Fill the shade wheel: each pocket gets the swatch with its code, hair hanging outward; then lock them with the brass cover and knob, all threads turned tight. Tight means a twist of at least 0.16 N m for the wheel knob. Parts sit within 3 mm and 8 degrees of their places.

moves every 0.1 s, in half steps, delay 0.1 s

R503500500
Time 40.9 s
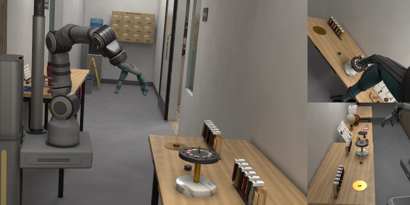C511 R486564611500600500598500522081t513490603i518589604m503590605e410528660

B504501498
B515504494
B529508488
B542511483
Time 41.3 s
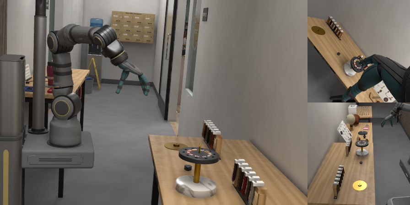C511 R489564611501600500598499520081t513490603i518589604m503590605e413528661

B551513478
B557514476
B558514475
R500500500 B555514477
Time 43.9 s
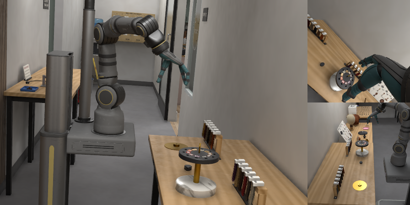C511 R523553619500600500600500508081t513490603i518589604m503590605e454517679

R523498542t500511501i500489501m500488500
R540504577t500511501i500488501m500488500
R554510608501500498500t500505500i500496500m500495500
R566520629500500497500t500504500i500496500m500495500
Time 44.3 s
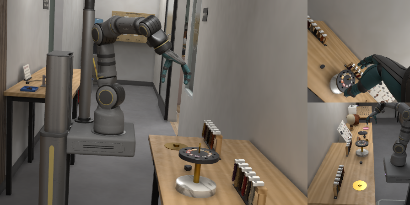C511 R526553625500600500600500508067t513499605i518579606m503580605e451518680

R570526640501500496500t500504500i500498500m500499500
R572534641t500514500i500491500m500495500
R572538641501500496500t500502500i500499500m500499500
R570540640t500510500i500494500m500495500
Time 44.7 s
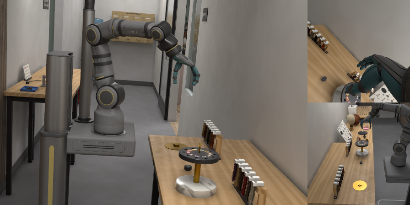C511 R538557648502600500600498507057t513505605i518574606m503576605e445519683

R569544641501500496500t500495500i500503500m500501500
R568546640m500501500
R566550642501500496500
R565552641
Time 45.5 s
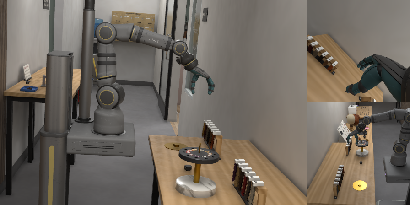C511 R561573695505600500600495507058t513504605i518574606m503575605e455517686

R553562639502500497500
R550566640504500495500
R548568640
R546572639
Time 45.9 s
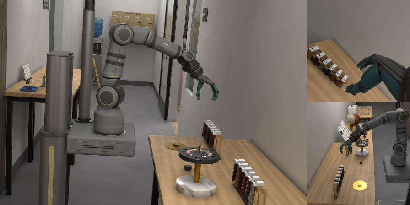C511 R570584719506600500600494507058t513504605i518574606m503575605e471517685

R543576637501500496500
R540582634
R533586630
R526588616
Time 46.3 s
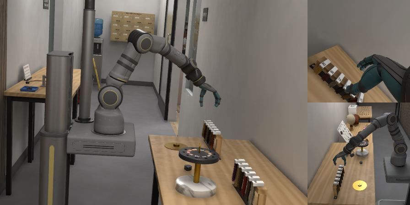C511 R577596743507600501599493508058t513504605i518574606m503575605e492524689

R519584599
R511572568
R507556540
R502534517500500497500
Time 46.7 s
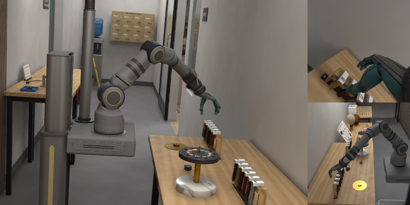C511 R580610761507600501599492508058t513504605i518574606m503575605e503535701

R502516504
hold
hold
hold
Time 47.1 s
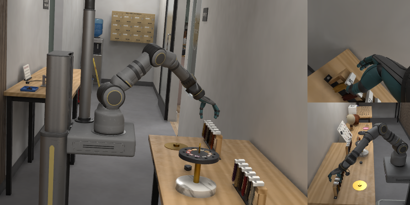C511 R581615763509600501599491508058t513504605i518574606m503575605e505537703

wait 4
R501498496
hold
hold
hold
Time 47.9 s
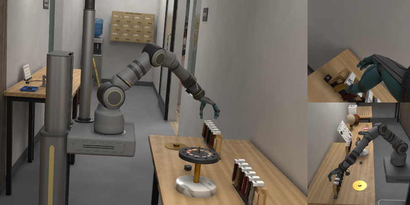C511 R581615763509600500599491508058t513504605i518574606m503575605e505537703

hold
R501516496t500504500i500497500m500495500
R501530496502502501500e512510501
R501532496i500497500m500495500
R500522497t500504500i500497500m500495500
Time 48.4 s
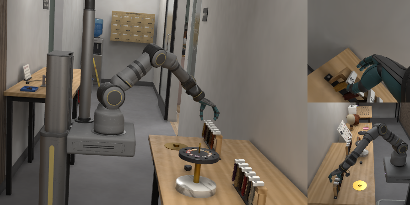C511 R581618763508600501599492507052t513507605i518572606m504571605e505538704

Ri500496500m500495500
Rt500503500m500495500
R501500498t500504500i500496500m500495500
Rt500504500i500495500m500495500
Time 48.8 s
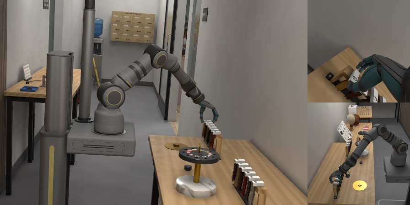C511 R581620763508600501599492507044t513511605i518568606m504565605e506539704

Rt500504500i500495500m500495500
Rt500504500i500494500m500495500
Rt500504500i500494500m500495500
Rt500499500i500493500m500499500
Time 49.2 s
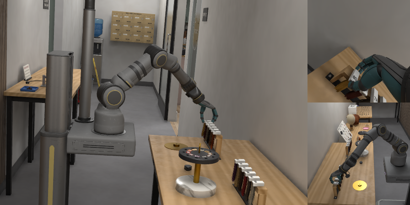C511 R581620763508600501599492507035t513514605i518562606m504560606e507539704

Ri500493500
R500494497t500505499i500497499m500498499
R498484499t501512498i500496498m500496499
R495472496t501517496i500493497m500494498
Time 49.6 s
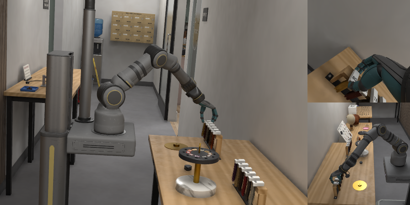C511 R581619763508600501599492507033t513513605i518559606m504559605e507539704

R484458485500502500500t501516497i500491498
R468448466500508500500
R454444428500520500500m500494498
R446444392499534502500
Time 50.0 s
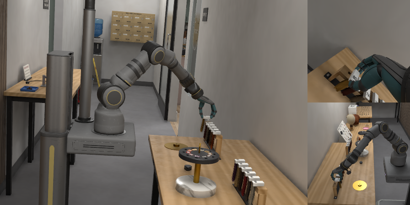C511 R578614761508600501599492506031t513515604i518559605m503559605e503535701

R446450362499544502500
R449460345500548503500
R455468337500550503500
R462474334499550504500
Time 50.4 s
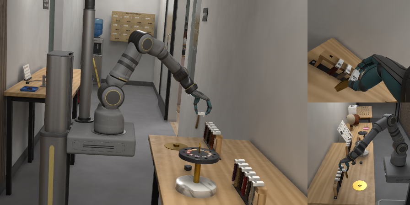C511 R568605737508600499598492481031t513515604i518559605m503559605e490524694

R466480332499550504500
R468484332499548504500
R470486330499548504500
R472488330499548504500
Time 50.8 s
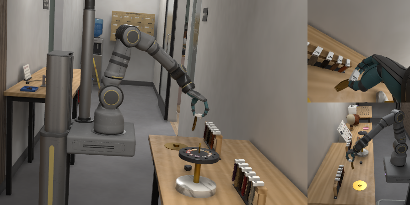C511 R562601710506600498589494454031t513515604i518559605m503559605e476518687

R475492329500548503500
R475494329500546503500
R475496329499546502500
R477498330499546502500
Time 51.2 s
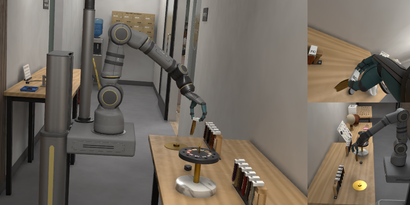C511 R557600681504600497573495432031t513515604i518559605m503559605e467517684

R477502330500546503500
R478504332500544503500
R477508330500544503500
R477510333499542502500
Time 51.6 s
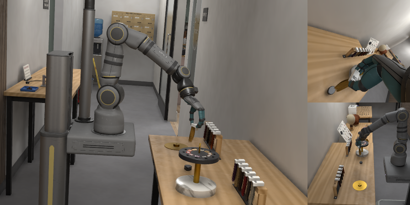C511 R552600653501600497553497415031t513515604i518559605m503559605e466516682

R479518344499534502500
R482522364500526500500
R487528403
R491530441
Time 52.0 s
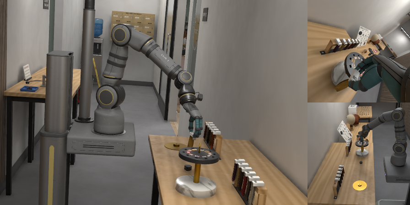C511 R548603627500600498535498406031t513515604i518559605m503559605e473517678

R496524472
hold
R501504496
hold
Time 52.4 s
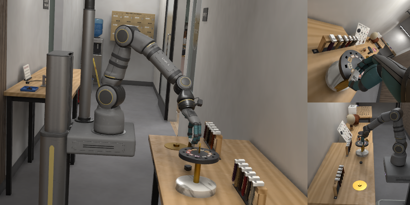C511 R547607622500600497534497406031t513515604i518559605m503559605e476518676

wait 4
R502500501
hold
R500502503
hold
hold
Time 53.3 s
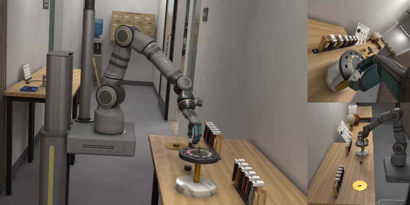C511 R547607622500600497534497406031t513515604i518559605m503559605e476518676

hold
R501500498497502500500
R500502497497504500500
R500504497
R500506497498504499500
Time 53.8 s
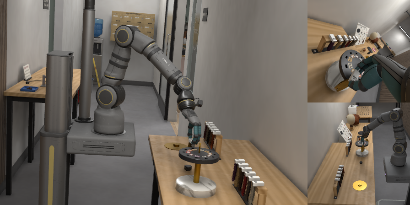C511 R547607622500600496533497406031t513515604i518559605m503559605e477518676

R500508497
R500510497
R500512500
R500514500
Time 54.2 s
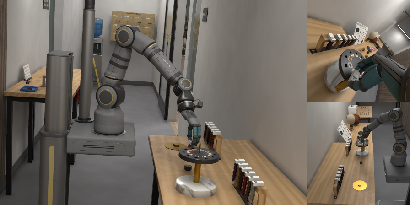C511 R547608622501600495531495405031t513515604i518559605m503559605e477518676

R502512501
R500510500
R500506500i499490497m501494498
R500504500
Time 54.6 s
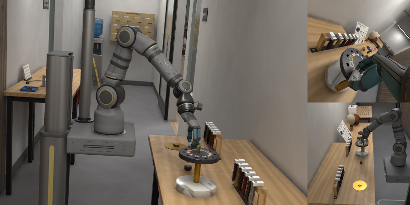C511 R547610622501600495531495405031t513515604i518559605m503559605e479519676

hold
hold
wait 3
Rt500507499i500495499m500497499
R500502500t501500500i500499500m500499500
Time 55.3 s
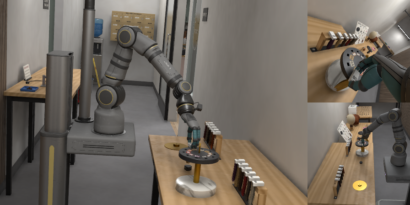C511 R547611622501600495531495405031t513515604i518558605m504559605e479519675

Rt500499500i500501500m500501500
Rt500499500i500502500m500502500
Rt500498500i500502500m500503500
R503500500t500497500i500503500m500503500
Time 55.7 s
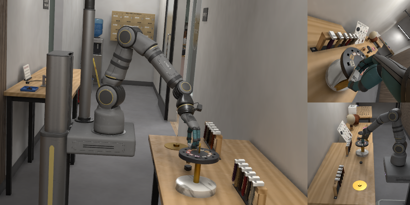C511 R547611622501600495531495405035t513513605i518561605m504561605e479519675

Rt500493500i500509500m500509500
Rt500496500
hold
Ri500503500m499503500
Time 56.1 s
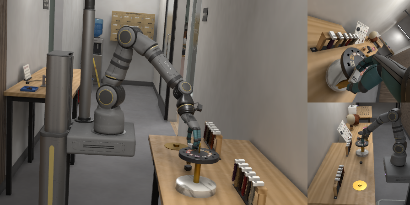C511 R547611622501600495531495405048t513508605i518569605m504569605e479519675

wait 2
R500494500
R500482500
R507468508500494500500
R518456523500486500500
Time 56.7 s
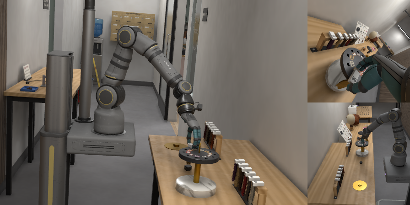C511 R547610622501600495531495405050t513508605i518570605m503571605e479519676

R536456552500470500500
R557464585498452499500
R568478613498438499500
R572492631498430499500
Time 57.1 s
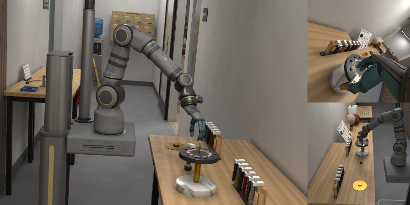C511 R552604629501600495545495411050t513508605i518570605m503571605e474518678

R570502640498430499500
R567508645498432499500
R563512647501434498500
R559514649501436498500
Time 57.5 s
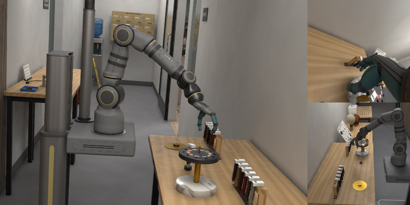C511 R564603652504600495576494436050t513508605i518570605m503571605e474517680

R554516648502438497500
R553518649502438497500
R550520650502438497500
R548522650501440498500
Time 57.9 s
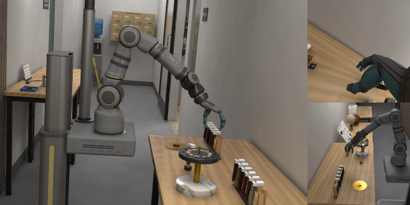C511 R574606677506600497594493468050t513508605i518570605m503571605e480519681

R542528644501446498500e558522506
R536538632501456498500e560526513
R526544602502468497500
R517546565
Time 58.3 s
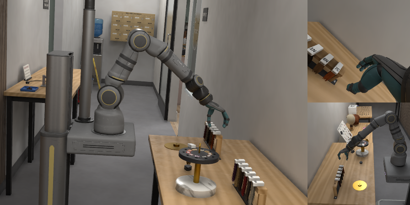C511 R582610701508600499600492500050t513508605i518570605m503571605e489522683

R509536534
R503522512
hold
R501502498
